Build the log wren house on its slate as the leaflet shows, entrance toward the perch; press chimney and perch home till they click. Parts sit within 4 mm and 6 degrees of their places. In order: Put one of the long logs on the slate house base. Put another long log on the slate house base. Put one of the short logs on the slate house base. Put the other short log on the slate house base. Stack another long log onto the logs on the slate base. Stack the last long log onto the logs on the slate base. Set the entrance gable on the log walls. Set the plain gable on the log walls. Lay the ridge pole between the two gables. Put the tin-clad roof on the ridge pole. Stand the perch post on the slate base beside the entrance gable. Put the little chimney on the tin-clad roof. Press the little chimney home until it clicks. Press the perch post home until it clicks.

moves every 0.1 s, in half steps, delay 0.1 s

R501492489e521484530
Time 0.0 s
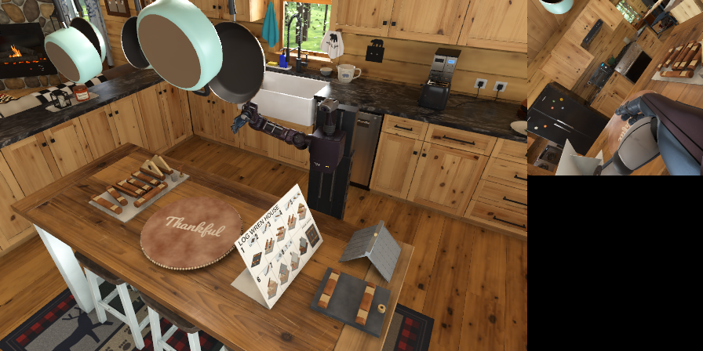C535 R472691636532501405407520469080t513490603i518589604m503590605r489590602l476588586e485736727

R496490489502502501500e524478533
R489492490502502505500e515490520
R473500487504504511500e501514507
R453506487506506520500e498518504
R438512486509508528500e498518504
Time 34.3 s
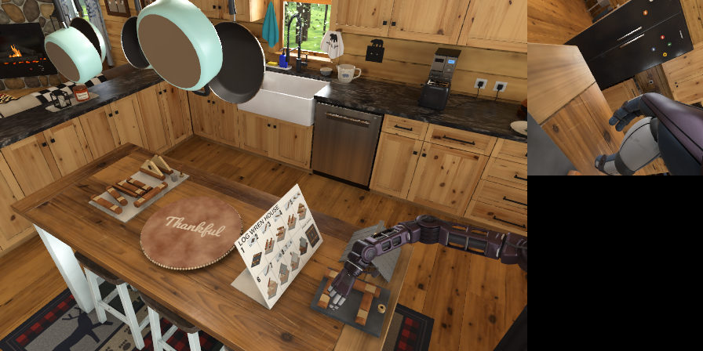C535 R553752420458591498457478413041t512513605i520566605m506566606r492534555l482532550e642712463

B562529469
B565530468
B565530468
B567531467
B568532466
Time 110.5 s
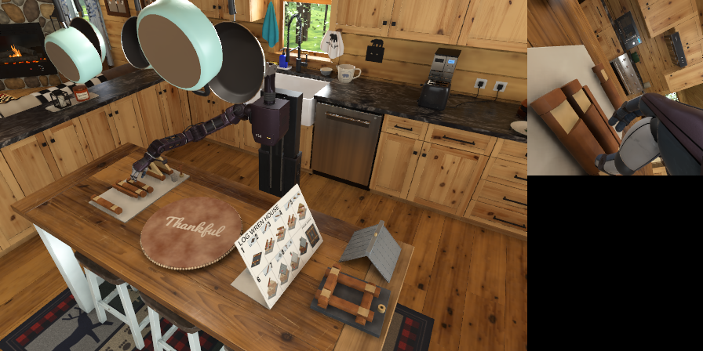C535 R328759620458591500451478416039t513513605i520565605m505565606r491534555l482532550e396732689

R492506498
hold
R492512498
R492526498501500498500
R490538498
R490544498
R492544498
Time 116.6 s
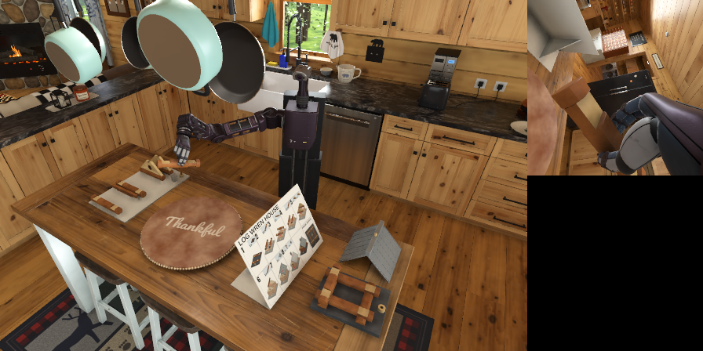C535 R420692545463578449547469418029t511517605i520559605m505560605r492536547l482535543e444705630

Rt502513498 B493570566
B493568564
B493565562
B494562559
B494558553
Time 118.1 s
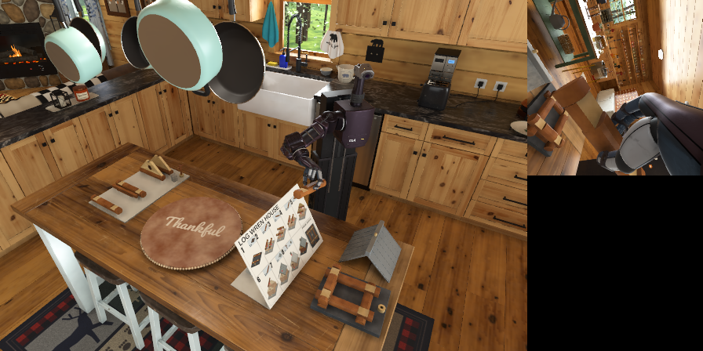C535 R545691501487578438577468444029t512517605i520560606m505560605r492536547l482535543e531705587

B548488530
R499502488 B556486535
B561484540
B562484539
B561482533
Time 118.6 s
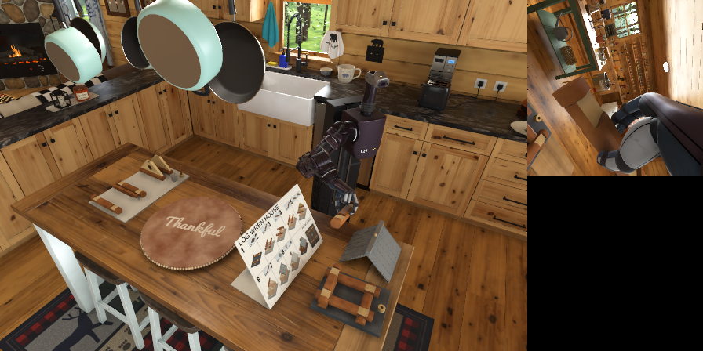C535 R569691463496578437583468455029t512517605i520560606m505560605r492536547l482535543e544705548

B556484533
R529506485 B549488532
B540491527
Rt502513497m500495499 B529494520
B516496512
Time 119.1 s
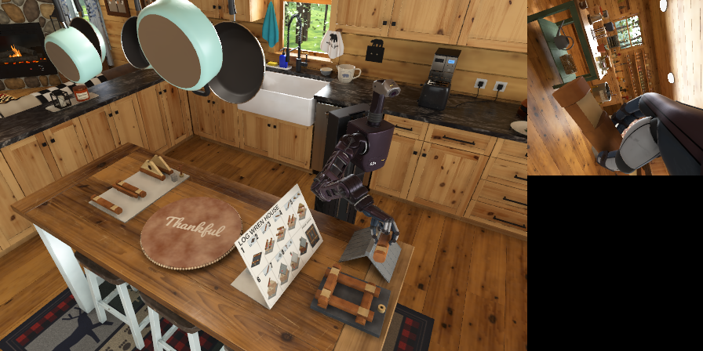C535 R594691432502578438588469464030t512517605i520560606m505560605r492536547l482535543e558705515

hold
hold
hold
hold
R502508487
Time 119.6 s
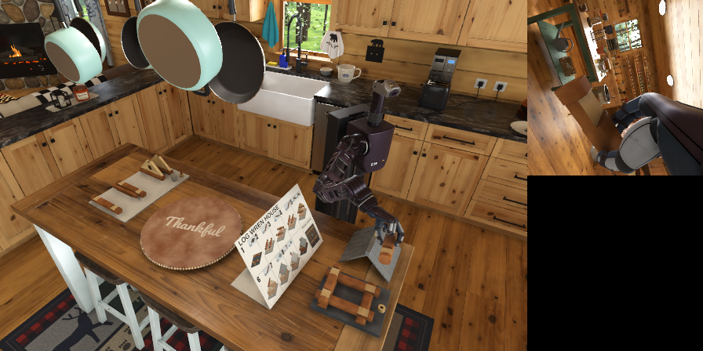C535 R595691432502578437588469465029t513518605i520560606m505560606r492536547l482535543e560705513

hold
hold
hold
hold
hold
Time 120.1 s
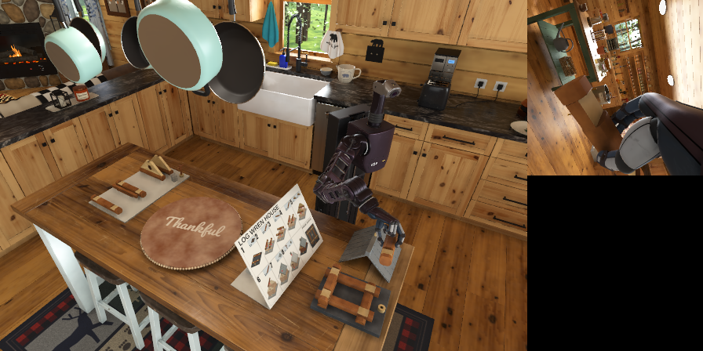C535 R595691432502578437588469465029t513518605i520560606m505560606r492536547l482535543e560705513

R497522492503500499500
R494544493504500500500
R490574493509502500500
R488596492513502500500
R489610490515500501500
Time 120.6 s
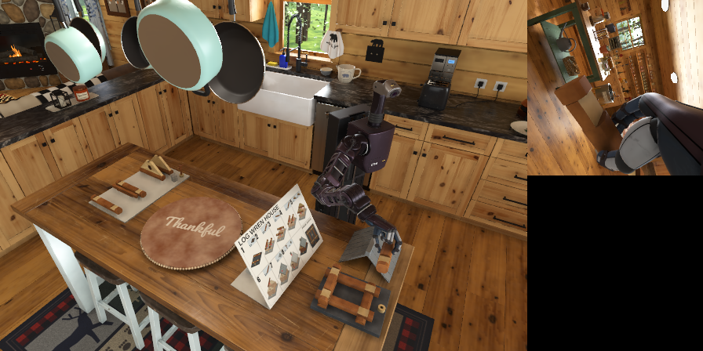C535 R594704432502581442588471462029t513518605i520560606m505560606r492536547l482535543e557711515

R487612490515500501500
R487610490514502498500
R486612491514502498500
R486610491515502501500
R487606490515502501500
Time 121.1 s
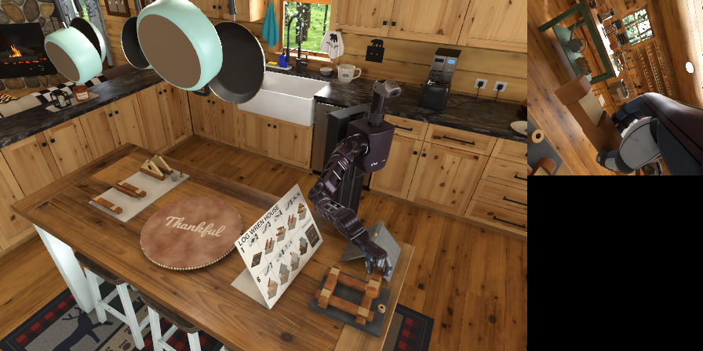C535 R591732431502588453587475458029t513518605i520560606m505560606r492536547l482535543e556720519

R489588490511502501500
R491564491507500499500
R494536493504500500500
R495514491
hold
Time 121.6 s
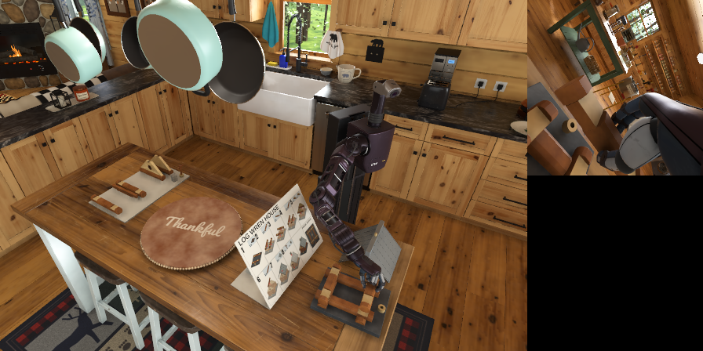C535 R590745431502591458587478456029t513518605i520560606m505560606r492536547l482535543e558724519

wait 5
R496504494
hold
hold
hold
R498530495
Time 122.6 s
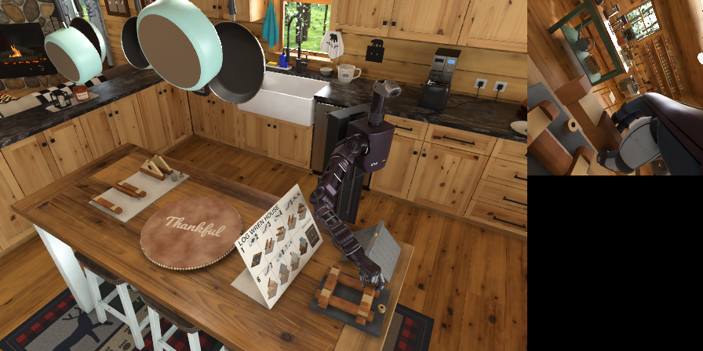C535 R590745432502591458587478456029t513518605i520560606m505560606r492536547l482535543e558724519

R500558500499500502500
R501572503
R499568502
R498554499
R496540494
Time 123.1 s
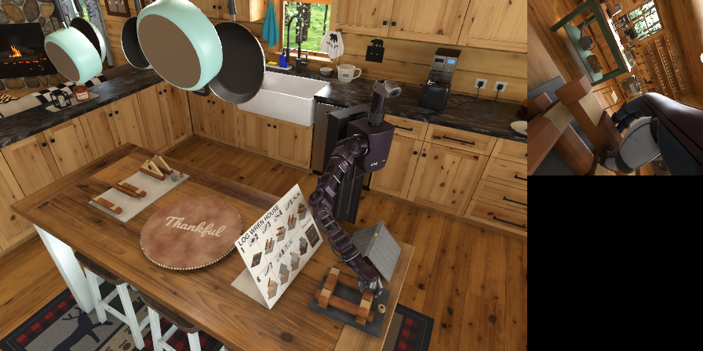C535 R590758434501591458587478456029t513518605i520560606m505560606r492536547l482535543e557730522

R497528492t500512497i499493498
R498524490
hold
R495508491
hold
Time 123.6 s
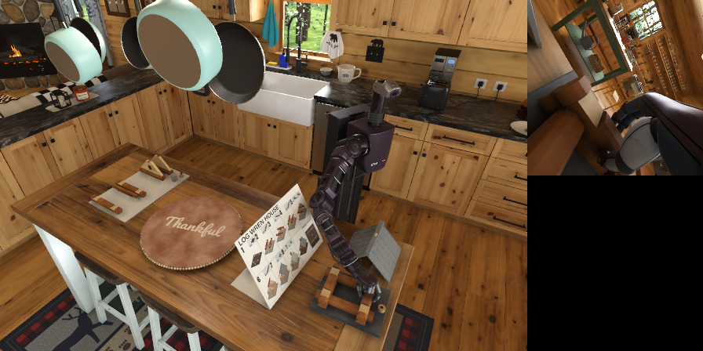C535 R590763434501591458587478456030t512517604i520560605m505560606r492536547l482535543e559732523

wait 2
Rt500507499i500497499m500497499
Rt500499500i500499500m500499500
Rt500498500i500502500m500502500
Rt500496500i500504500m500504500
Rt500495500i500506500m500506500r500500501l500500501
Rt500497500i500504500r500499504l500498504
Rr500499503l500499503
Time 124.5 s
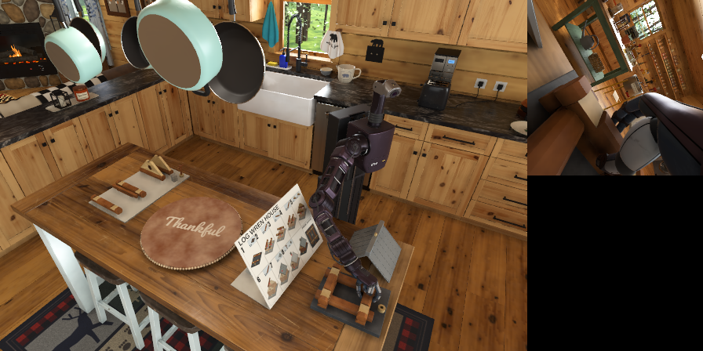C535 R590763434501591458587479456040t512513604i520565605m505565606r492536548l482535543e558732523

Rt501500500r500499505l501498504
R498498490r500500503l501499503
R497484492l501499503
R495462491498502499500r500500502
R493440488499506497500l500500501
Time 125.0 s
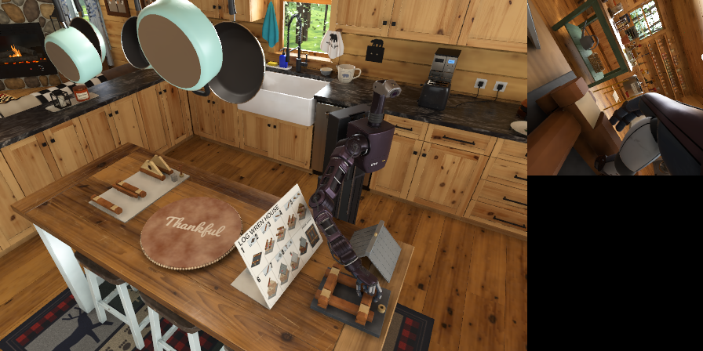C535 R590760434501591457587478456041t513512604i520566605m505567606r492535553l482533549e557730523

R488430483500514491500l500500501
R484436477501524485500r500499501
R479448475500530480500e466474511
R478452472500532480500
R478454472500534480500
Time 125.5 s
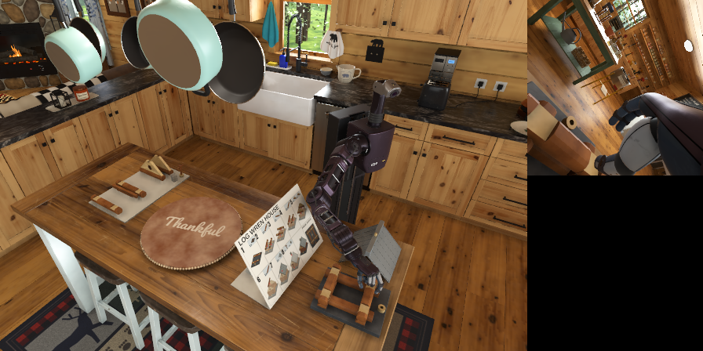C535 R587744431503590457576470442041t513512604i520566605m505567606r492534555l482533550e554725522

R476452471500534480500
R476454471499534478500
R476452471499534478500
R478454472500534480500
R476452471500534480500
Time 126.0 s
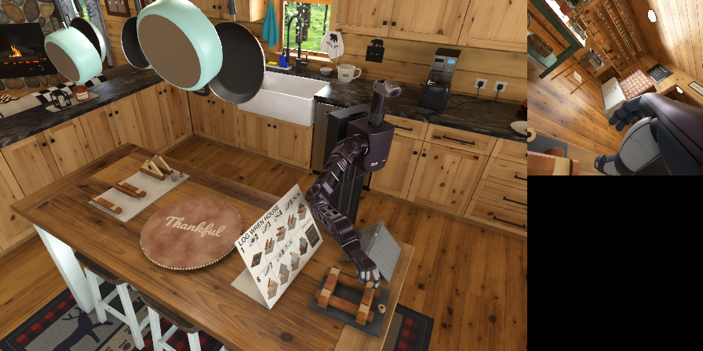C535 R582731426506590456549459423041t513512604i520566605m505567606r492534555l482533550e554721521

R478454472500534480500
R478454472500534480500
R478454472500534480500
R477454474499534479500
R477452474499534479500
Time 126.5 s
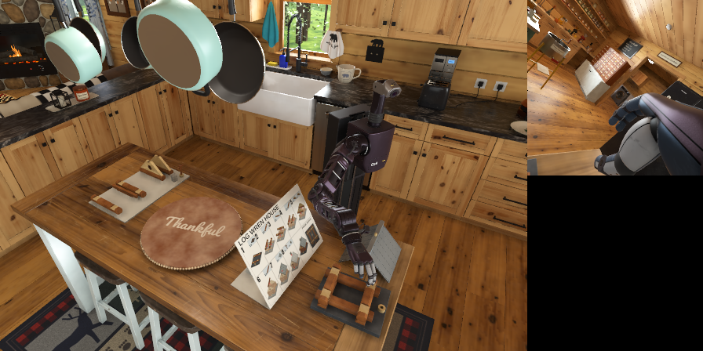C535 R577719420509588454517453413041t513512604i520566605m505567606r492534555l482533550e557718517

R478452472500534480500
R478454472500534480500
R478454472500534480500
R478454472500534480500
R478452472500534480500
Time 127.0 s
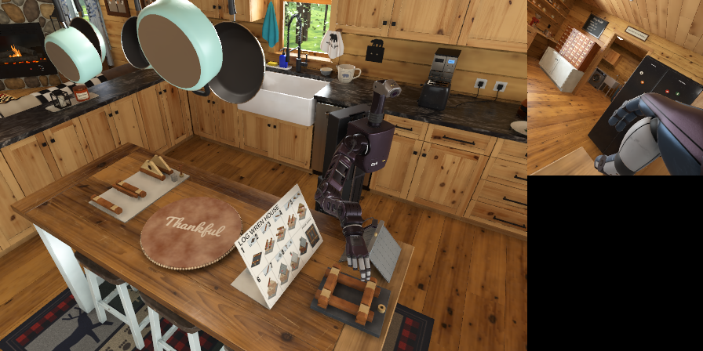C535 R572706415510587451482453413041t513512604i520566605m505567606r492534555l482533550e565712512

R482460474500530482500
R485468475500524487500
R489480481500516491500
hold
hold
